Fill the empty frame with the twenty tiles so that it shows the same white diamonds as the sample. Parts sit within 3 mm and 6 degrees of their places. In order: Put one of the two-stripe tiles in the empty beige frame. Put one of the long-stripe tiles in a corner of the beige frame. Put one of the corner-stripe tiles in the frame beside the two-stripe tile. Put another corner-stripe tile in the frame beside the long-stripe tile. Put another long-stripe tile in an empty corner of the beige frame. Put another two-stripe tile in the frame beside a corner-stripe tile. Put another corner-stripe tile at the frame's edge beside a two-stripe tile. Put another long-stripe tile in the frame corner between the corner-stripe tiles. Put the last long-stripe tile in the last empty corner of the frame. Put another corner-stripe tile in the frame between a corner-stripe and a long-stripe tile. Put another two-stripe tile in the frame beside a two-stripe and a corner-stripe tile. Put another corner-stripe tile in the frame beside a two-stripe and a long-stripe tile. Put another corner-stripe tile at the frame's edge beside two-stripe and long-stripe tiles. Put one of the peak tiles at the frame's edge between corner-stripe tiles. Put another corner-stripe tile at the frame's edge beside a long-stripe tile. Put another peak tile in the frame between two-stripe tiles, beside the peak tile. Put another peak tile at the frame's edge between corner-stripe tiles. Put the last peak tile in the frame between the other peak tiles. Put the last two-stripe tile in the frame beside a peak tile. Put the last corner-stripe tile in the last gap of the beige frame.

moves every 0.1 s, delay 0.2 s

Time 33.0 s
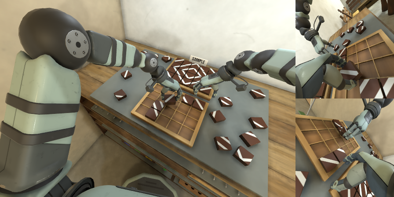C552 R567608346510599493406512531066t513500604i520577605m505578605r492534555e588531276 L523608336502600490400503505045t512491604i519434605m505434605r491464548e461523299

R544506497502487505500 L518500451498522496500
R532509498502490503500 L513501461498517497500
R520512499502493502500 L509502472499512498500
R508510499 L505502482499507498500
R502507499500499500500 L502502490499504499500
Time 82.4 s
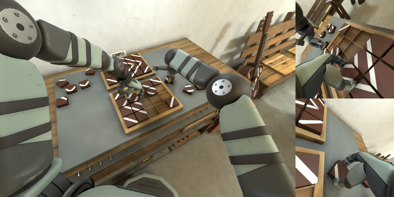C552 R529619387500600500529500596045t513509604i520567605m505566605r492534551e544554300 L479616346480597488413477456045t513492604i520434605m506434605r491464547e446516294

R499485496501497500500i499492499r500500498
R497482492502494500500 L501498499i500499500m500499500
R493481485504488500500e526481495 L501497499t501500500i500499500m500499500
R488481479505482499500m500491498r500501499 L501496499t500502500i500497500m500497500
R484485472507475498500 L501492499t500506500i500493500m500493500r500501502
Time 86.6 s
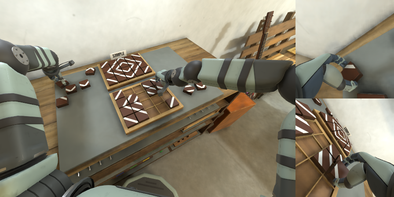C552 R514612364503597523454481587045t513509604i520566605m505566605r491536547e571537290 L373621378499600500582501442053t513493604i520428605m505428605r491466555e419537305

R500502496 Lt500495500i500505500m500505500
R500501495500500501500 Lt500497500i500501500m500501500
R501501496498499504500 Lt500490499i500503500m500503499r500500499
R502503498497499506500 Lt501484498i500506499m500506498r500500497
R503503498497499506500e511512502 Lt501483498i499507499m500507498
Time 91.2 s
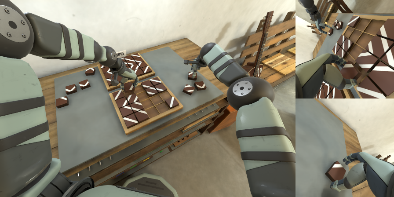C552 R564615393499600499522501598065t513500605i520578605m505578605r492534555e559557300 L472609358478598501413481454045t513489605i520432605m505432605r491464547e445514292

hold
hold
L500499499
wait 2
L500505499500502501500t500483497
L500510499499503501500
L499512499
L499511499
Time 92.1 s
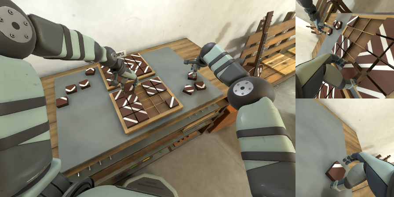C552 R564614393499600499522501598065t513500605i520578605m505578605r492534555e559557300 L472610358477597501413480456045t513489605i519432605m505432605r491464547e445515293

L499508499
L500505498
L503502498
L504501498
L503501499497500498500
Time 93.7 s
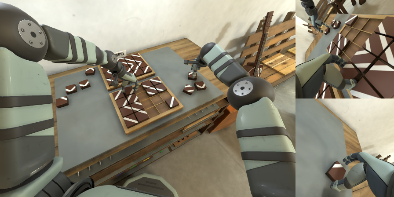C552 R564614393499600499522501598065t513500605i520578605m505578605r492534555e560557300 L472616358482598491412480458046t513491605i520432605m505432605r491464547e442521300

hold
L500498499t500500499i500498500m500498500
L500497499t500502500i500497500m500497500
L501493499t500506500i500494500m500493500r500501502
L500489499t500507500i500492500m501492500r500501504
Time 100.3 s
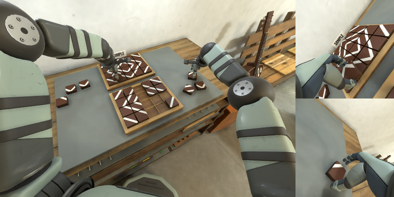C552 R564614393499600499522501598065t513500605i520578605m505578605r492534555e559557300 L457608377510599497533494406045t513490605i520432605m505432605r491464547e442519298

L543500477498494497500
L532501482499495498500
L521501488499496499500
L513501492
L506501496
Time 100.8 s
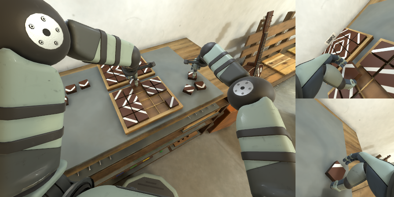C552 R564614393499600499522501598065t513500605i520578605m505578605r492534555e559557300 L480608366514599496544490411045t513490605i520432605m505432605r491464547e456517294

hold
hold
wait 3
L499500499
L498500500
hold
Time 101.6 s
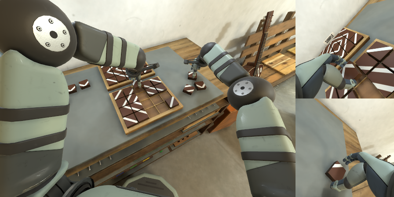C552 R564614393499600499522501598065t513500605i520578605m505578605r492534555e559557300 L482609364514599495545489411045t513490605i520432605m505432605r491464547e458517294

hold
hold
L500499498
hold
L500499499
hold
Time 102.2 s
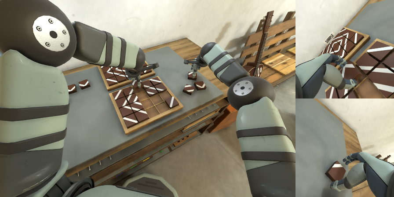C552 R564614393499600499522501598065t513500605i520578605m505578605r492534555e559557300 L482609365514599495545489411045t513490605i520432605m505432605r491464547e458517294

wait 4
R500504497501501500500t500503500i500496500m500496500 L499504498500499498500
R500509497501502500500t500505500i500495500m500495500 L499510498501499497500
R500510498i500495500m500495500 L500512498
R500508498t500505500i500495500m500495500 L501510499500500499500
R501504498t500505500i500495500m500495500 L500507499
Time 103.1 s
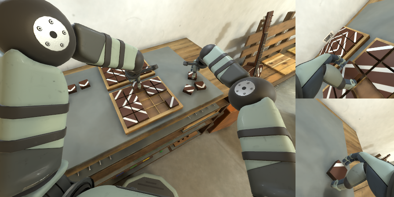C552 R564617393499600500524500597058t513503605i520574605m505574605r492534555e560557300 L482612364517598496545489412045t513490605i520432605m505432605r491464547e457518295

Ri500495500m500495500 L499505499
Rt500504500i500495500m500495500 L497503499
R499499497t500499500i500495500m500495500 L496501500500500501500
Rt500504500i500499500m500499500 L499502499502500505500
Rt500512499i500497500m500497499r500500498 L501504498503500509500i500508499m499507499
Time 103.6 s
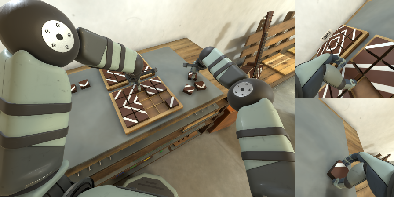C552 R564619393499600500524500597048t513507605i520567605m505567605r492534555e560558300 L481615365517598496545488412045t513490605i520433605m505432605r491464547e457520297

Rt501519498i499495499m500495498 L502504498503500510500
Rt501517498i499493499m500493498r500500497 L502503498503500509500
Rt501517498i499491499m500491498 L501501498502500505500
Rr500500498
Rr500500498
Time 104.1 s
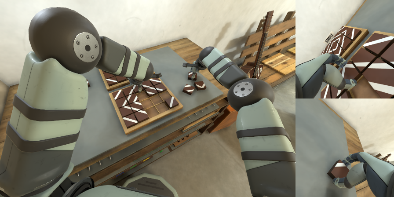C552 R564619393499600500524500597045t513510604i520568605m505568605r492534553e560558300 L482617364503600501546499411045t513490605i521433605m505432605r491464547e466522296

Rr500500498 L499500499
Lt501487499i499506500m500505500
R500495498r500500498 Lt500496500i500502500m500502500
R499490497 L499500499500500501500t500501500i500499500m500499500
R497485495500499499500
R495482492500498500500r500501499 Li500499500m500499500
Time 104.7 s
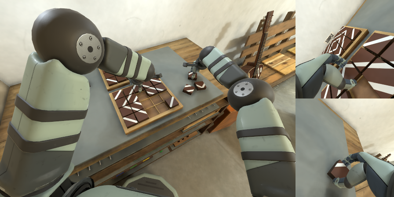C552 R564618393499600500524500597045t513510605i520567605m505567605r492534549e560558300 L482617364502600501546499411047t513491605i521432605m505432605r491464547e467522296

R488480483499495500500 L499498499t500501500i500499500m500499500
R479481474498491501500 L500496499t500503500i500497500m500497500
R471486464498488501500e526474484 L500492499t500506500i500494500m500494500r500501502
R465493457497486501500r500501499 L499489499t500507500i500492500m500492500r500501504
R462497455497485502500 L494485499r500501504
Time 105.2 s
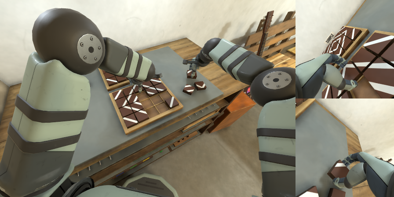C552 R557609385499600498514502599045t513510605i520567605m505567605r492535548e566547295 L482616364501600500546500411053t513494605i521429605m505429605r491464547e468522295

R461498455497484502500 L488484499t500502500i499497500r500501505
R461498455496484502500 L475485500r500501504
R461499455496484503500 L462488500
R461499455497484503500 L449493500500501500500r500500502
R463499456497485503500e507496494 L441497501
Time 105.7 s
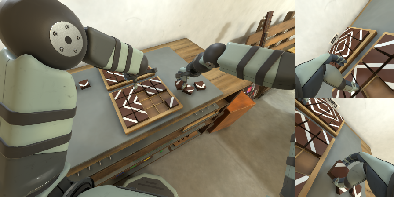C552 R537608361498600492485507599045t513510605i520567605m505567605r492536547e577536286 L474609365502600501546500411065t513500605i520422605m505422605r491466554e462518293

R465498459497486503500e504498496 L438499501500501501500
R469499463497487502500e501499498 L438500501
R476499471498490502500 L438499501500501501500
R483499479498493502500 L438499500
R489499486499496501500 L438499500500501500500
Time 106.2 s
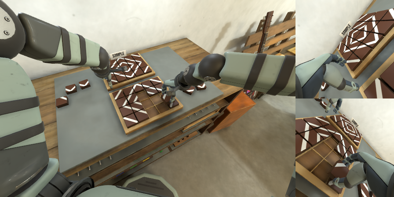C552 R518607340496599487459510591045t513510605i520567605m505567605r492536547e581533282 L443608366501600500545500410065t513500605i520422605m505422605r491466555e443513291

R494500491499497501500 L438499501500501500500
R497499496 L439498500500501501500
L440499500500501501500
L445503500
L452508500500501501500
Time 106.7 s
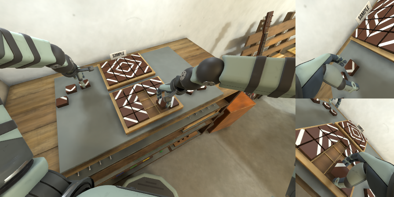C552 R514607335495599485453511588045t513510605i520567605m505567605r492536547e581532282 L409608366500600500543500409065t513500605i520422605m505422605r491466555e422515288

L467513499
L480516499
R502500499 L491513499
L498508499
hold
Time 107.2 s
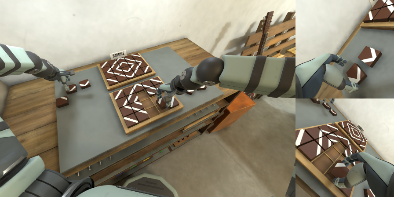C552 R514607335495599485454511588045t513510605i520567605m505567605r492536547e581532282 L390615366500600500541500409065t513500605i520422605m505422605r491466555e410522288

L501500499
hold
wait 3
R501499499 L502498498
R501499500
hold
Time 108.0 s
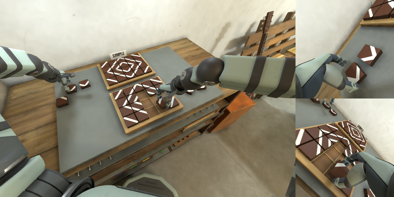C552 R514607335495599485454511588045t513510605i520567605m505567605r492536547e581532282 L389616367500600500542500409065t513500605i520422605m505422605r491466555e409523289

hold
R501500499
hold
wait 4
R501505499500501501500 L502504499500501500500t500497500i500503500m501503500
R500510500499501501500 L503509499t500496500i500505500m501505500
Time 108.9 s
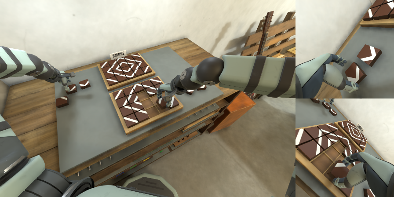C552 R514607335495599485454511588045t513510605i520567605m505567605r492536547e581533282 L390616366500600500542500409065t513500605i520422605m505422605r491466555e409523289

R500512499 L503511499t500496500i500505500m500505500
R500510498500500501500 L502508499t500496500i500505500m500505500
R500508498 L501504498t500496500i500505500m500505500
R501505499 L501500498t500496500i500505500m500505500
R502503501 Lt500496500i500505500m500505500
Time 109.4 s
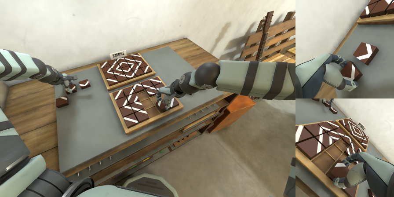C552 R514613335493599484454511588045t513510605i520567605m505567605r492536547e581535284 L391621366500600500541500409053t513494605i520429605m505429605r491466555e409525291

R502501502501500500500 Lt500496500i500505500m500505500
R501502500505500498500 Lt499500500i501500500m500501500
R500503497509500497500 Lt500494500i500502500m500502499r500500499
R500503496510500497500 Lt501487499i499505500m500505499r500500497
R500503496509500497500 Lt501483498i499507499m500507498
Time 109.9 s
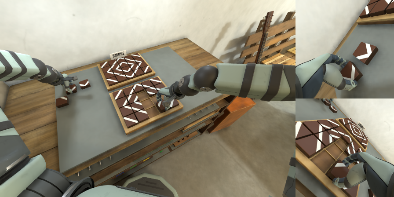C552 R514614336495599489454508589045t513509605i520567605m505567605r492536547e581536285 L390621366500600500541500409048t513493605i520432605m505433606r491466555e409525291

hold
Lt501483498i500510499m500510498r500500498
Lr500500498
Lr500500498
Rt501513498i500494499m499494499 L501498499i499509499m499509498r500500498
Rt500504500i500498500m500498500 L501494499
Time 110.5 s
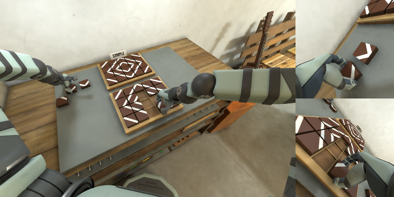C552 R514616335499600499454500589045t513509605i520567605m505567605r492536547e580535284 L391621366500600500541500409045t513491605i520433606m506433605r491466551e409525291

R501500499500500501500t500499500i500501500m500501500 L501489499501501499500r500499498
L503484498501503500500
R501499498i500501500m500501500 L507480497500506500500
R501498499t500499500i500501500m500501500 L516478496500513500500r500499499
R501496499t500497500i500503500m500503500 L524479495501521500500
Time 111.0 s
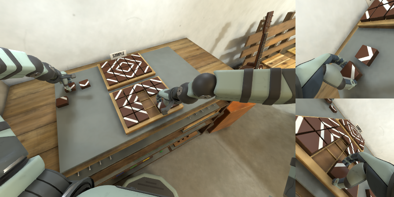C552 R514616335498600499454500589049t513507605i520569605m505569605r492536547e581535284 L391616366500600501538500407045t513491605i520433606m505433605r491465548e409523289

R501493499t500493500i500507500m500507500r500499502 L532484494502529501500
R501489499t500493500i500508500m500508500r500499504 L538490492503534501500
R505487503500501500500t500496500i500506500m500506500r500499504 L541496492502536501500e490502493
R512486507500502500500r500499505 L541498493502536501500e492504499
R523489514500504500500r500499504 L541499493503536502500
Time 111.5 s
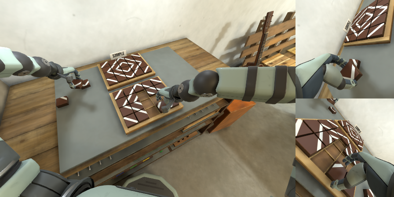C552 R515612336498600499455500589063t513501605i520576605m505576605r492535550e581534283 L407608364500600504490504401045t513491605i520433606m505433605r491464548e408518281

R534492521501505500500r500499503 L542500492503537502500
R543496527501506499500r500500502e517509495 L543499492502537502500
R549498531500507499500 L542499492502536503500
R552500533500508499500 L541500493502536503500
R552500533501508499500 L541500493502536503500
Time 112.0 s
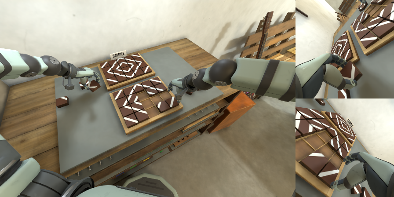C552 R531608347498600499463500593065t513500605i520578605m505578605r492534555e587534280 L429608361500600509429506430045t513491605i520433606m505433605r491464548e407520283

R551500533501507499500 L541499492503537504500
R550500532501507499500 L541499492503537504500
R547502529501507499500 L541499492502536504500
R541505526501506500500 L541500492502535505500
R530509519500505500500 L541500492503535505500
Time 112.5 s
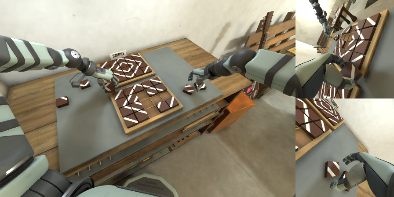C552 R559609365500600500476500597065t513500605i520578605m505578605r492534555e591539279 L451608357501599513400502492045t513491605i520433606m505433605r491464548e416522292

R520512512500503499500 L541499492503536505500
R511511505501502499500 L541499492503536506500
R504507501 L540499492503535506500
R501503499 L538499492502532506500
L533500493502529505500
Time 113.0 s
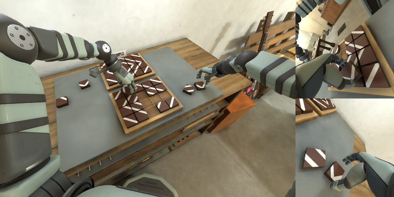C552 R571614373500600500483500598065t513500605i520578605m505578605r492534555e590545283 L473608353501598518418490556045t513491605i520433606m505433605r491464548e434525302

L526500494502523504500
L518500495502517503500
L511500497501510502500
L506500498500505501500
L502500498500502501500
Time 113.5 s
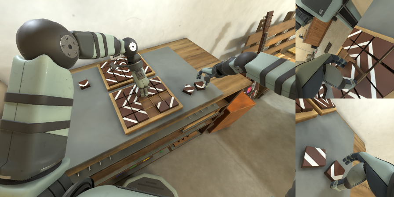C552 R571615373500600501483499598065t513500605i520578605m505578605r492534555e590545283 L488608351501598521451482586045t513491605i520433606m505433605r491464548e450529306

hold
R499499499
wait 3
R498499499 L498500499
L497500500
hold
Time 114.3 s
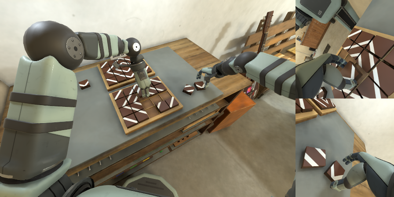C552 R571614373500600501483499598065t513500605i520578605m505578605r492534555e590545283 L489609351501598521454482587045t513491605i520433606m505433605r491464548e452530306

hold
hold
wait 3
R499504498t500503500i500497500m500496500 L500504498500501500500
R499510498499501500500t500505500i500495500m500495500 L501509497
R499511498i500495500m500495500 L501511498499501500500
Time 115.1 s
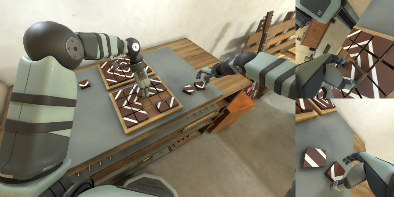C552 R570614373500600501483499598065t513500605i520578605m505578605r492534555e590545283 L488609351501598521454482587045t513491605i520433606m505433605r491464548e452530306

R499509499t499505500i500495500m500495500 L501510500
Rt499504500i500495500m500495500 L500508500
Rt500504500i500495500m500495500 L499506498
Rt500504500i500495500m500495500 L498503496
Rt500499500i500495500m500495500 L498501495
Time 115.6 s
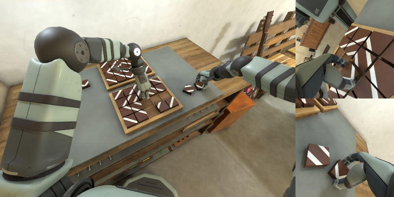C552 R570619373500600500483500599050t512507605i520570605m505570605r492534555e590547284 L489614351501598520455482588045t513491605i520433606m505433605r491464548e453533308

Rt500503500i500499500m500499500 L500501496499500503500
Rt501510499i500497499m500497499r500500499 L501502497497499506500i499509499m500508499r500499499
Rt501518498i499495499m500495498r500500497 L502503498496499507500
Rt501517498i499493499m500493498 L502502499497500506500
Rt501517498i499491499m500491498 L501501498498500503500
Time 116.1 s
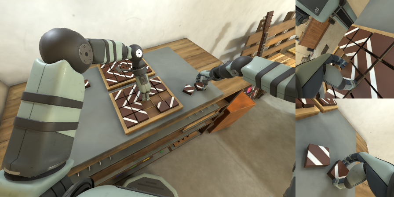C552 R570619373500600500483500599046t513508604i520567605m505567605r492534555e590547284 L489616350495598518455482588045t513492605i520435606m505435605r491464547e455533308

Rr500500498
Rr500500498
Rr500500498
Lt500486499i499505499m500504499
R500495499r500500498e500504501 Lt500495500i500502500m500501500
R499490498 Lt500501500i500499500m500499500
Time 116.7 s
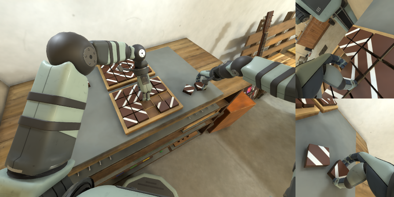C552 R570619373500600500483500599045t513509604i520567605m506567605r492534550e590547284 L489616350491598516456482588045t513493605i520435606m505435605r491463547e456535309

R497485496
R492481494500499500500t500517498r500501498 Li500499500m500499500
R481480488500498499500 L499498498t500499500i500498500m500498500
R470481480499496498500 L499497499t500502500i500496500m500496500
R459487473499495497500 L499493499t500505500i500491500m500492500r500501502
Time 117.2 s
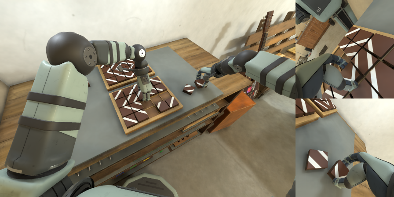C552 R568612371500600500482500598045t513509604i520567605m506567605r492535548e590545283 L489616350491598515456482588050t513496605i519434606m505434605r491463547e456535309

R451493468499494497500t501517498r500501500 L498489499t500508500i500490500m500489500r500502505
R447497465499493497500 L493486500501497499500t500505500m500492500r500502505
R447499465498493497500 L486486503500493498500t500501500r500502505
R446499466498493497500e481490506 L475488507500487497500t500498500r500501504
R447499466498493497500 L464491510500481496500t500497500
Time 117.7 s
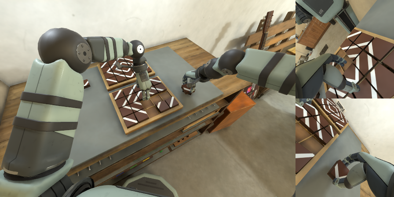C552 R541608354506600498471504596045t512509604i520567605m506567605r492536547e585534280 L486610351492599515451483586068t513502605i520423606m505422606r491466552e452533308

R447499466498494497500 L454495513499475495500r500500502
R448499466498494497500 L447498515499471495500
R451499468498494498500 L444500515499469495500
R458499472498494498500 L445499515499469495500
R468499477499495498500 L446499516499470496500
